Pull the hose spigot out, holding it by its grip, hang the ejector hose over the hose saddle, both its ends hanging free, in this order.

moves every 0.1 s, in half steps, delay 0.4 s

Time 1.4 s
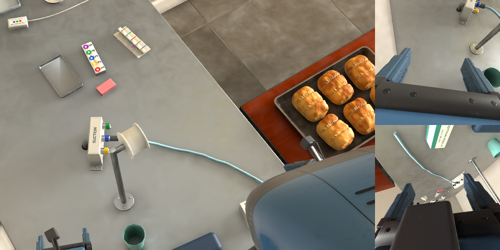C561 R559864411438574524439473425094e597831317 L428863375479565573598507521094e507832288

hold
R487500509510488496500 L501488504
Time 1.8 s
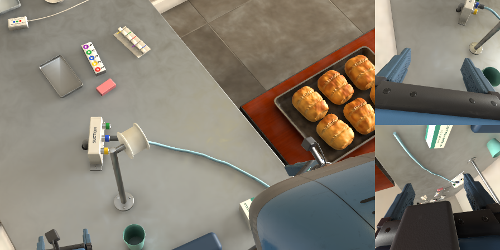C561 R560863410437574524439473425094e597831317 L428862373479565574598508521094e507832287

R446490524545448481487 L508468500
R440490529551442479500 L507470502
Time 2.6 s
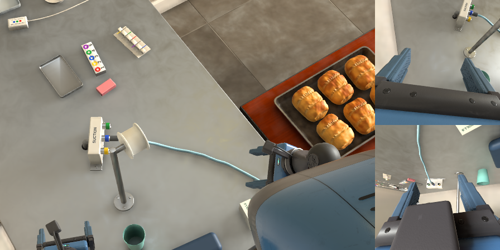C561 R540861420439575526499531405075e598832330 L431851375479565573598508521094e507832287

R437488532551438476495 L506474503
R437488532551438476500 L504484502
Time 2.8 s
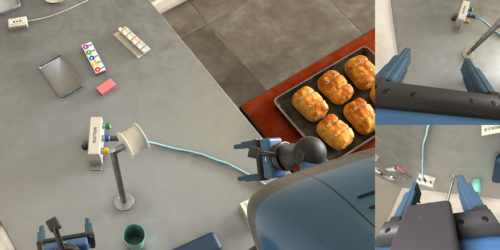C561 R533859424439575527523549416070e597832336 L432848375479565573598508521094e507832287

R439490531551440476494
R439490531551440476500
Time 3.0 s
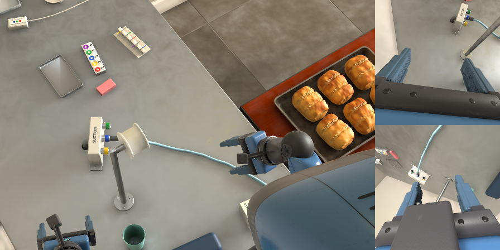C561 R526858427440575527546560435064e594832341 L432844376479565573597508521094e506832288

R436490531549438477495
R436488531549438477500
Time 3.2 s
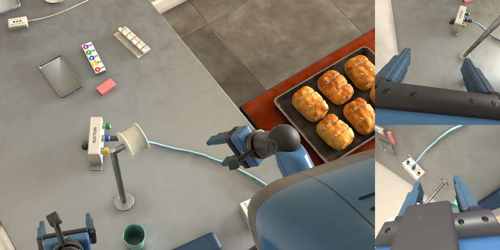C561 R517857432441576528569565468053e591832347 L433842376479565573598508521094e505832288

R439488531550440474494
R439490531550440474500
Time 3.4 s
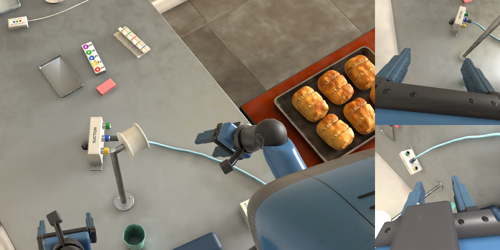C561 R512856435441576529577563490053e587830352 L433842376479565573598508521094e505832288

R437490532550438474500
R437490532550438474500
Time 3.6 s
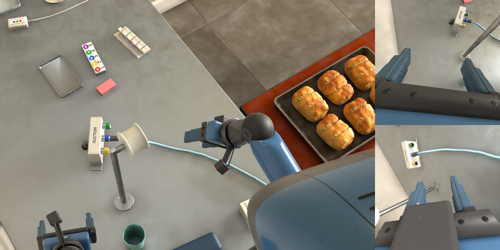C561 R504855438441576529581555521048e582829357 L433842376479565573598508521094e505832288

R439488531550438474500
R439488531550438474500
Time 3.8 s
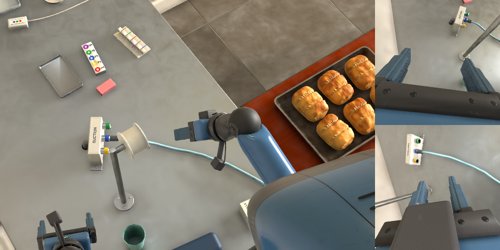C561 R497854442442576529577540549042e578827361 L433842376479565573598508521094e505832288

R439490531548440473497
R440490529547442474497
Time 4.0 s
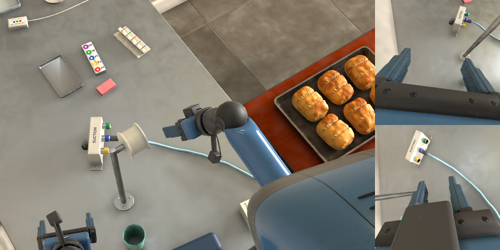C561 R490853445442576530566521572042e573824366 L433842376479565573598508521094e505832288

R445490528542446475497
R458492522534458481497
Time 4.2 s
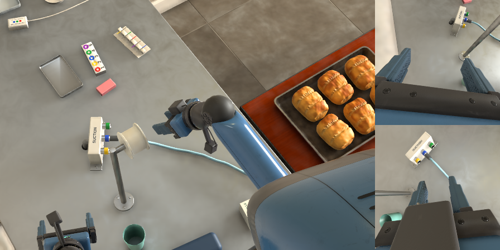C561 R483852449443576530547500588042e567820370 L433842376479565573598508521094e505832288

R472494514522470488497
R488496505512486495500
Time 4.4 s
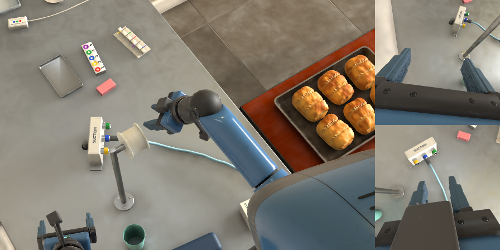C561 R476851452443576531525480595042e562816374 L433842376479565573598508521094e505832288

R499496501504496499500
hold
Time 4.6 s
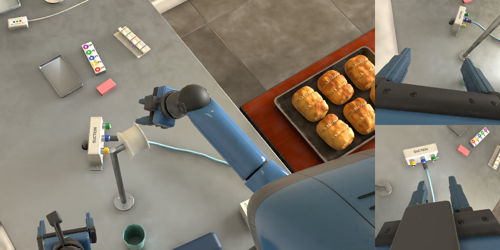C561 R471850455444577532507466594039e558812378 L433843376479565573598508521094e505832288

hold
hold
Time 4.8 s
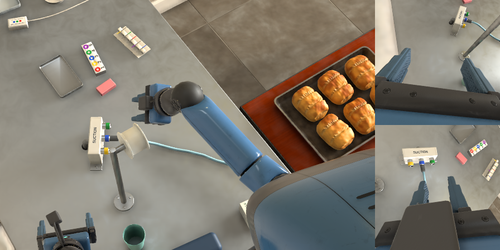C561 R469850456444576532500461592039e557811379 L433843376479565573598508521094e505832288

hold
R500504500 L500502500
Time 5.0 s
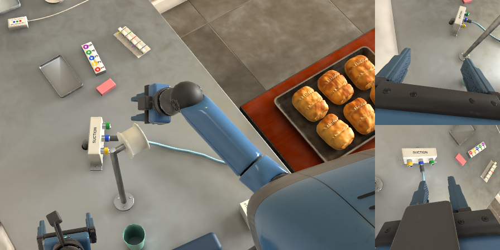C561 R469850456444576532499461592039e557811379 L433842376479565573598508521094e505832288

R500512500e500512500 L500512500e500512500
R501524499e500528500 L501526499e500528500
R501538499e500538500 L500536500e500538500
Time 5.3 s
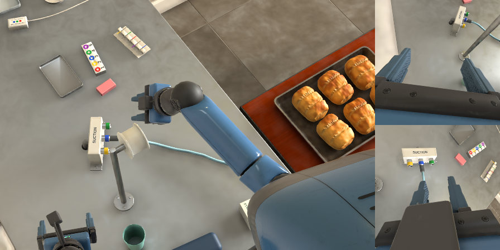C561 R469850456444576532499461592039e557811378 L433843376479565573598508521094e505832288

R500546500e500540500 L500546500e501540499
R499550501e500540500 L500550500e503540497
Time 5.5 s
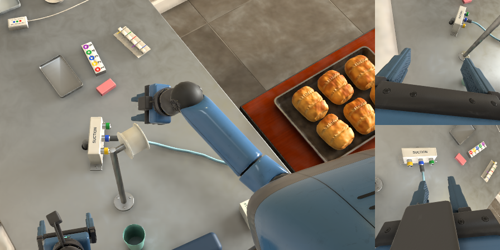C561 R469851456444576532499461592039e557812379 L433844376479565573598508521094e505833288

R500544500e500540500 L500544500e501540499
R500538500e500540500 L500538500e500540500
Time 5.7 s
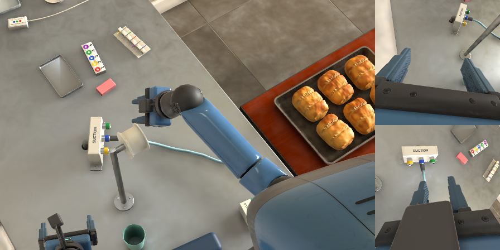C561 R470856456444576532499461592039e557816378 L433848376479565573598508521094e506837288

R500536500e500540500 L500536500e500540500
R500538500e500540500 L501538499e500540500
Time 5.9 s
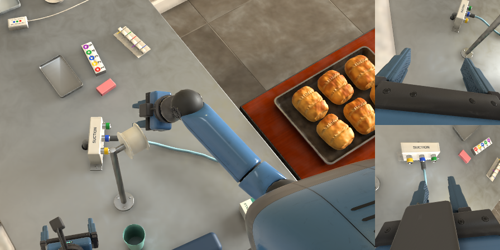C561 R469861456444576532499461592039e557821378 L433854376479565573598507521094e506841288

R500540500e500540500 L500540500e500540500
R500540500e500540500 L500540500e500540500
